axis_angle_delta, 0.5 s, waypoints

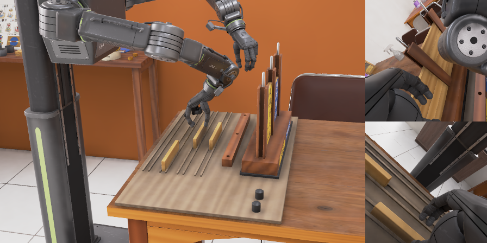R 406 27 837, 7 0 -100, -100 -3 -7, 30, tips 13 18 105, 21 60 106, 5 61 105, -8 34 56, -18 33 50. L 530 143 1003, 5 -1 -100, -74 67 -4, 31, tips 13 -18 105, 20 -61 105, 5 -61 106, -9 -34 55, -18 -33 50. Base. Camera 828 -1475 1479, -28 88 -38, 96 29 -3

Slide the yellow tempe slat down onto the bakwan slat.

right position: 0.3 0.0 -2.9; gripper: 1.4; thumb: -0.1 0.9 -0.1; index: -0.1 -0.9 -0.1; middle: 0.0 -0.9 0.0; ring: 0.0 0.0 0.0; little: 0.0 -0.1 0.0
left position: 0.0 0.0 0.0; rotation: -0.26 0.47 0.85 0.1; gripper: 3.1; thumb: 0.0 0.1 0.0; index: 0.0 0.0 0.0; middle: 0.0 0.0 0.0; ring: 0.0 0.0 -0.1; little: 0.1 0.0 0.0
base: 0.0 0.0 0.0
